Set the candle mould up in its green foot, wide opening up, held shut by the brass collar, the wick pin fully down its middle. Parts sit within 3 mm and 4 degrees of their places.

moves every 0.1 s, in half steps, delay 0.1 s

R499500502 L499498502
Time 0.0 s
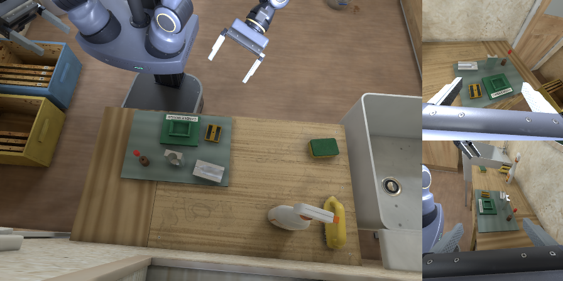C569 R400633373578552465479468407110e348579468 L517650362446551434417481553110e490575427

B499503500
B498511500
B496522500
B494533500
L506502501 B492544500
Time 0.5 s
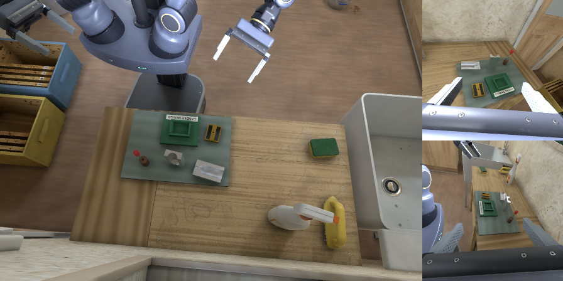C569 R408633373578552465479469407110e356579468 L524650361446552434417481553110e498575427

R506498501 B491552500
B490558500
B489563501
B488566501
B488567500
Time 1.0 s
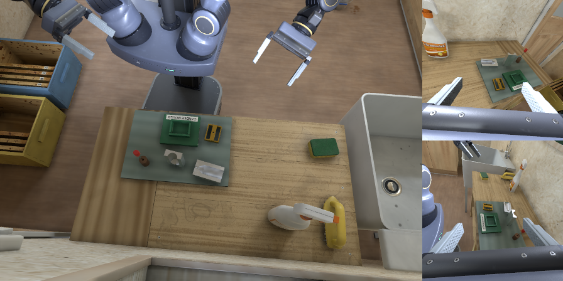C569 R440633369578552465479469407110e388579465 L557650358446552434417481553110e530575424

B488566500
B488564500
B489559501
B491552500
B492544500
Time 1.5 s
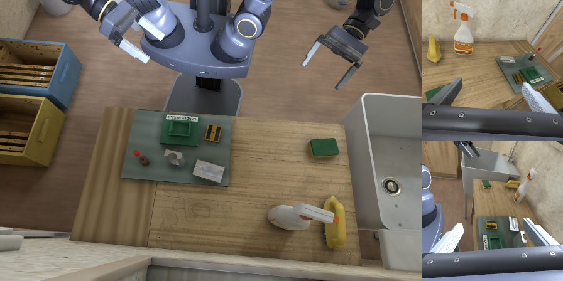C569 R473633367578552465479468407110e421579462 L590650355446551434417480553110e563575421

B494535500
B495525501
B498513500
hold
hold
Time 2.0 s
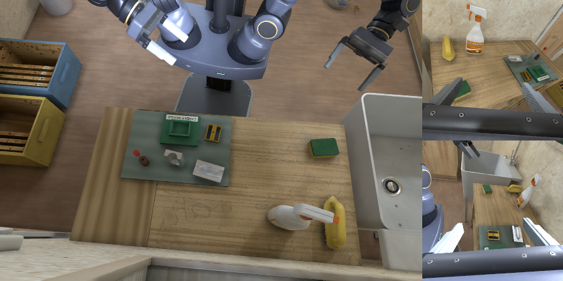C569 R485633366578552465479468407110e432579461 L601650354446551434417481553110e574575420

hold
hold
hold
hold
hold
R492504498502504501500 L491502495501504498495
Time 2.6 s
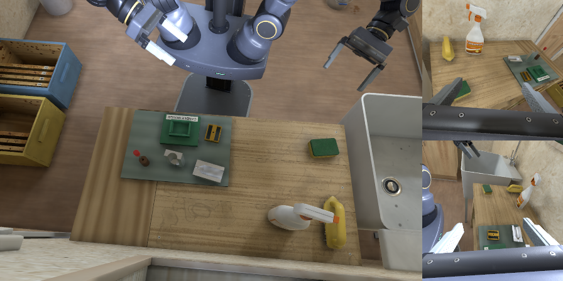C569 R484633366578552465479469407110e432579461 L601650354446552434417481553110e574575420

R484508496504508500500 L481508490500508496490
R469518490506514501500 L462518477500514491500
R456526485511520501500 L446526466502520488485
R441534479515526501500 L432534457501526485500
R431538476515532501500 L422540451502532483495
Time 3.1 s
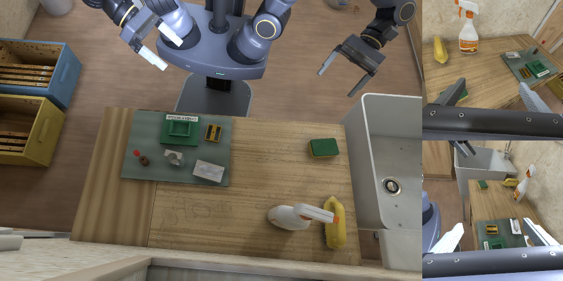C569 R477638363573555459468474409110e432579460 L592655348442556441423486562095e576575420

R427540474515534501500 L417540448502534483500
R429540475515534501500 L417540448500534484495
R427542474513534500500 L418540449499534486500
R429540475512534499500 L423538449500534487495
R426540476513536498500 L419538447499536488500
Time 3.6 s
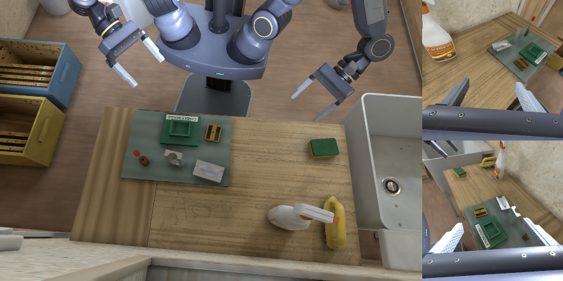C569 R458649356558561447442486420110e433579456 L570666334435566461445495583080e588579413

R428540477510536499500 L419540447499536488500
R426540476510536499500 L418540449499536490500
R426540476509536496500 L418538449499536493500
R426540476507536495500 L420538450499536493500
R430538478506536497500 L420538450499536493500
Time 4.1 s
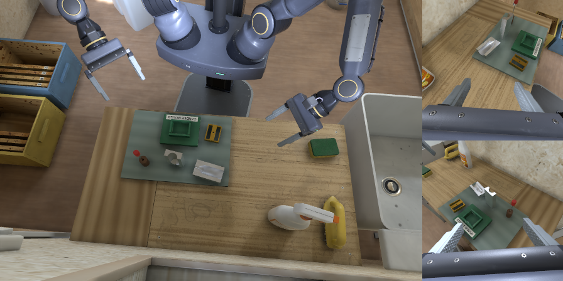C569 R439659349541565437419495442110e432578448 L549677320432571484475498597080e598591390

R435534481505532496500 L420538450498536495500e499564397
R445528484504528497500 L418540449499538497500
R465520490503518499500 L423538449498536499500
R480510496501512498500 L424536452498536499500
R489504499 L427540458499532502500
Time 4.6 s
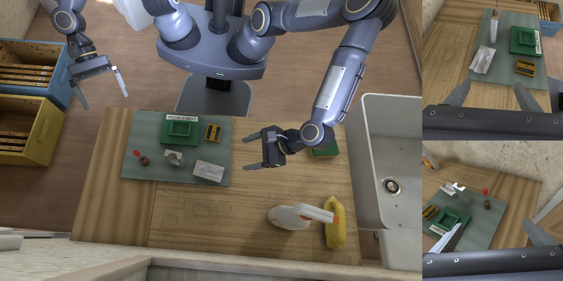C569 R425667344527567431407500463110e431579442 L528687306433574507509499600080e593609363

L429544464499530502500
L443546476499522502500
L457540488499512502500
L472532496
R501498503 L486520501
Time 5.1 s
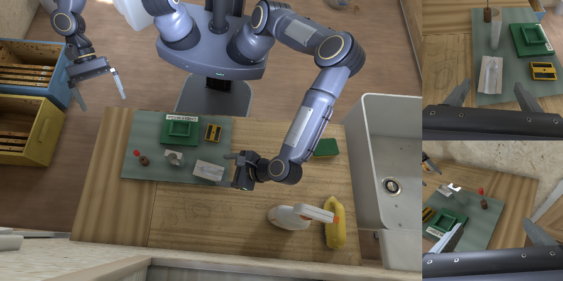C569 R424668344526567430406500465110e431579442 L512699299435573521530500595080e582623350

L495510504498500499500
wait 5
R501498503
hold
L501496503
R501498503
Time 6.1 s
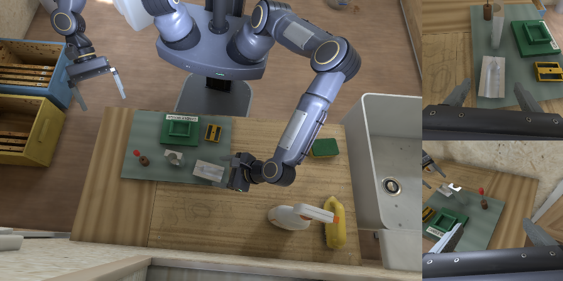C569 R424668344526567430407500464110e431579442 L511701299435573520530500595080e582623349

hold
L499500502
L496506503
L491512504
L485522508
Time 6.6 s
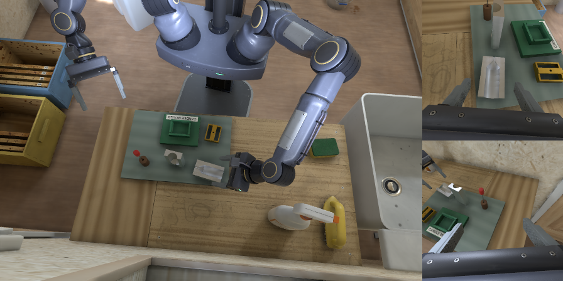C569 R424667344526567430407500464110e431579442 L510702299435573520530500595080e582624349

L479530509
L476536510
L477536508
L482528508
L488516505
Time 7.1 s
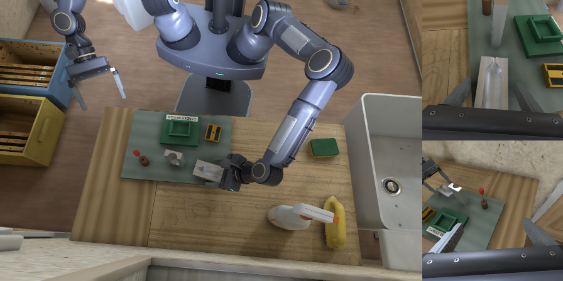C569 R424667344526567431407500464110e431579442 L505711301435573520530500595080e579628346

L494506503
hold
L501498503
L502498501499500502461
hold
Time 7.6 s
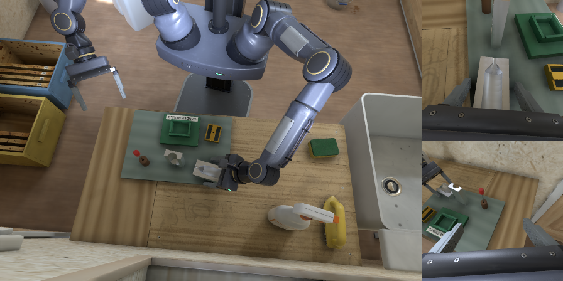C569 R424667344526567430407500464110e431579442 L504712301435573520530500595080e579629346

hold
hold
hold
hold
hold
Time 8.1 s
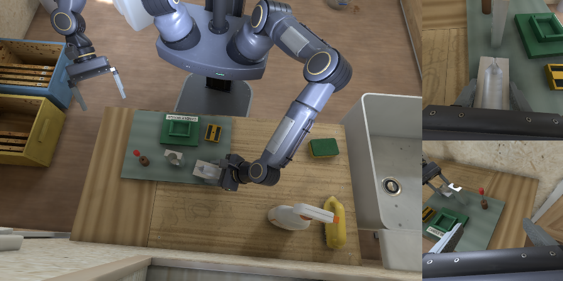C569 R424667344526567430407500464110e431579442 L504712301435573520530501595056e579629346

hold
L501490507
L501480512
L502460522
L503444529
L505428537e520448531
L503422540e519446536
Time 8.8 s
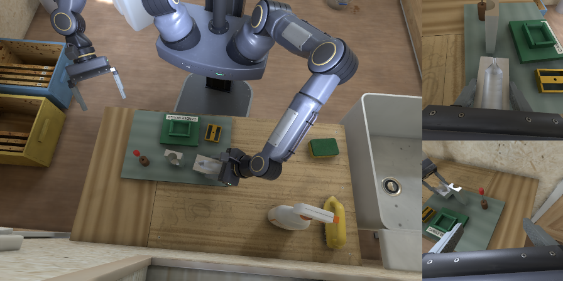C569 R424667344526567430407500464110e431579442 L504703306435573520530501595056e582619351

L502424542497502501500e515444540
L497430544489504499500e510442544
L488444543474510497500
L478464540458516493500
L469482536441524486500
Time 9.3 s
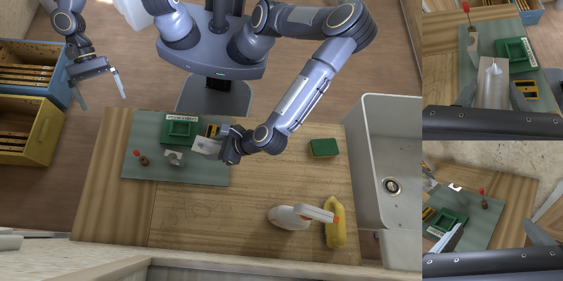C569 R424667344526567431407500464110e431579442 L503686317437576513535513593056e584603364

L461492534430530483500
L460500533426534476500
L461500531429534471500
L463496530437532468500e420448548
L467496528445528468500e419458545
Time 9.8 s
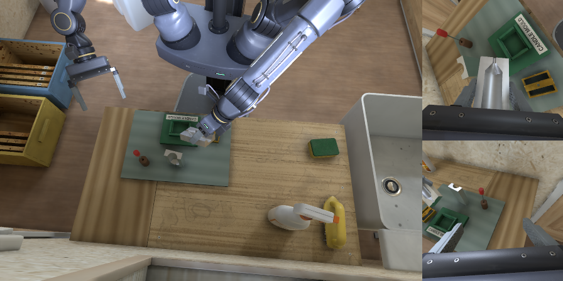C569 R424667344526567431407500464110e431579442 L493686325453585477565551557056e569588377

L470496527450526466500e414466545
L469496529453528461500e410474545
L469496529453528456500e409482542
L466496529450528450500e405492537
L463494530450530446500e400502534
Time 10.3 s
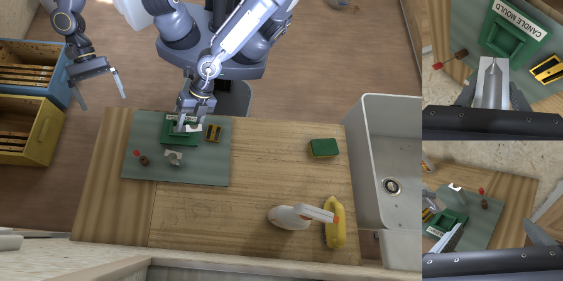C569 R424667344526567431407500464110e431579442 L484686332474582448591539515056e546582388

L466498529458526448500e405512528
L476504523467518455500e419518520
L484508516480512469500
L493508510491506484500
L500504504496502495500
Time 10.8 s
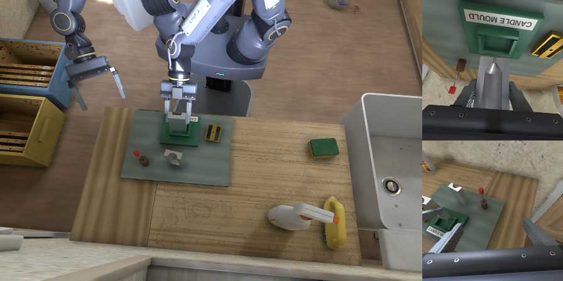C569 R424668344526567430407500464110e431579442 L477687338493570429600502491056e528585393

hold
hold
L501502503500500500500
L501508503
L502516501
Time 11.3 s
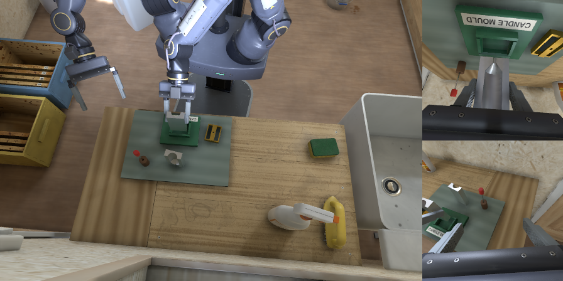C569 R424667344526567430407500464110e431579442 L477688338493569428600500491056e527585393

L504520502
L504520502
L504516502
L502514501
L502514501
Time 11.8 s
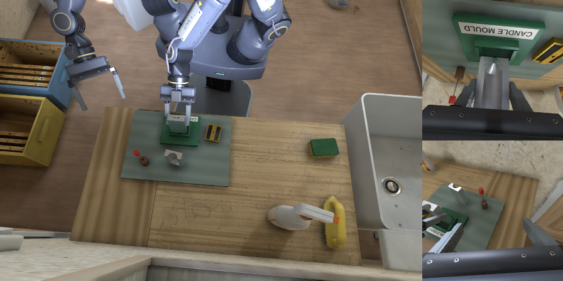C569 R424668344526567430407500464110e431579442 L477693338493569428600500491056e523588391

L502514501
L501514503
L501508503
L502504501
hold
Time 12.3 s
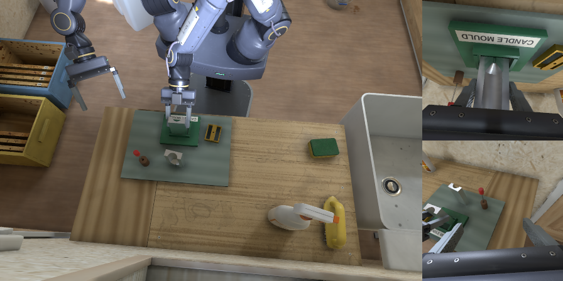C569 R424668344526567430407500464110e431579442 L477697338493569428600500491056e520589391

L502500501
R502498501
hold
L502500501500500500524
hold
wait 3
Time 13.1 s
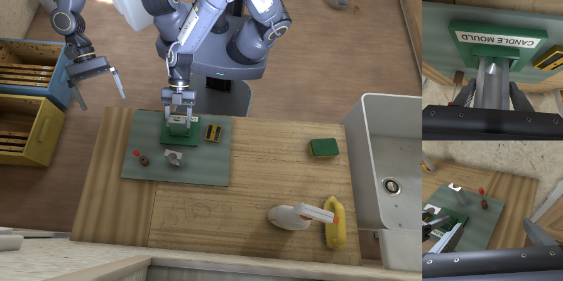C569 R424667344526567430407500464110e431579442 L477697338493569428600500491074e520589391

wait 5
L504500502
hold
hold
hold
L502492505
L503484511
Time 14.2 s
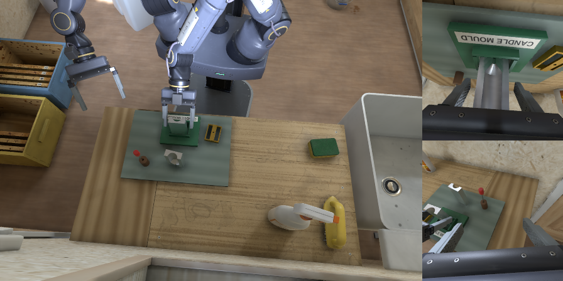C569 R424667344526567430407500464110e431579442 L477697338493569428600500491080e520589391

L505472521
L505460528
L505450537498502499500
L505446537498506495500
L504450530499514486500
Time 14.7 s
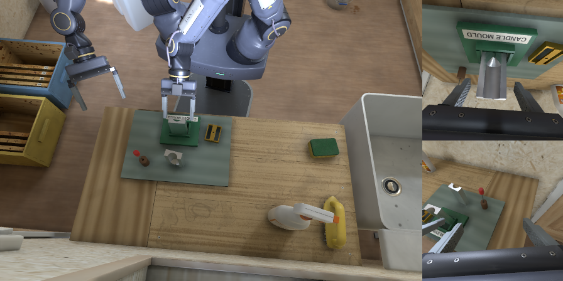C569 R424667344527567430407500464110e431579442 L478688345493568427599499490080e528583396

L504458518500524475500
L504470502500538462500
L504478488499552452500
L503484481496560444500
L502486479496562441500
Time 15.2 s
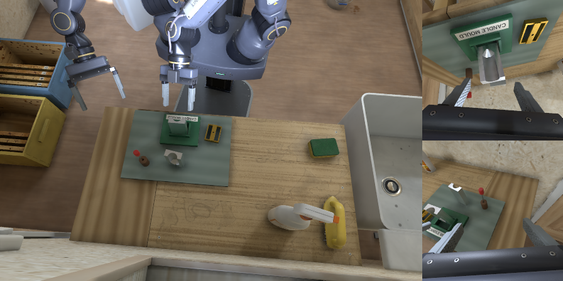C569 R424667344527567430407500464110e431579442 L479679346491570430586469459080e537580396

L501486478496562441500
L502486479497564442500
L502488479497564442500
L502488479496564444500
L502486479494566444500
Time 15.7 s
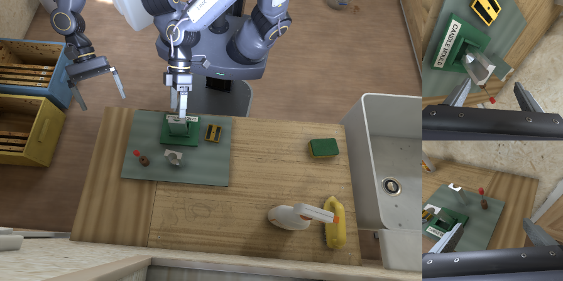C569 R424667344526567430407500464110e431579442 L479676340490574433524436427080e542581392

L502486479494566444500
L502488479494566444500
L502488479495566447500
L504486480495566447500
L502484479495568447500
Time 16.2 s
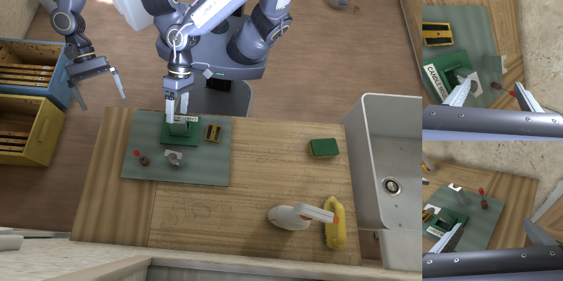C569 R424667344526567430407500464110e431579442 L479673334488576436449440438080e547581389

L502486479493570446500
L502488479492570448500
L502488480491568450500
L501488478493568451500
L501498478494560456500
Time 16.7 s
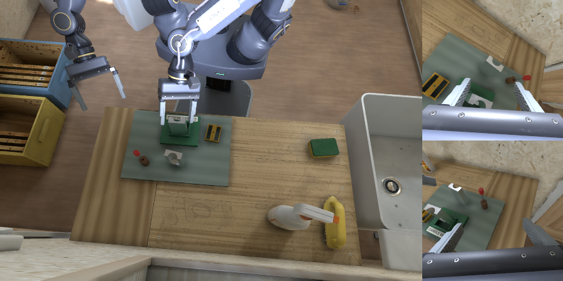C569 R424667344526567430407500464110e431579442 L479670328486578439404474490080e551583385

L500512475493552462500
L496532470495538475500
L493546467497522485500
L495556468498510492500
L494552474
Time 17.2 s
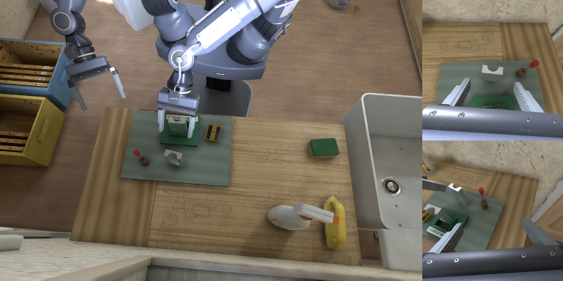C569 R424667344526567430407500464110e431579442 L478677320485580442403500525080e547588377

L497538480
L499522488
L502510496
hold
hold
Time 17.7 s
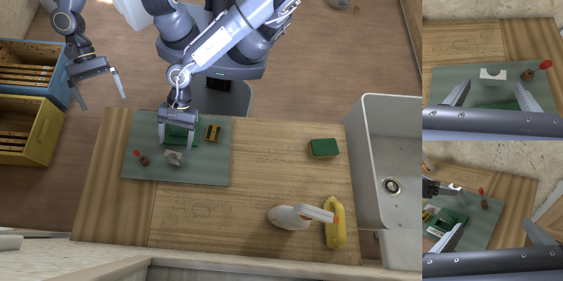C569 R424667344526567430407500464110e431579442 L477685316485580441403500525080e543590374

hold
L501504498
L499512493
L498524487
L496534482
L495538479
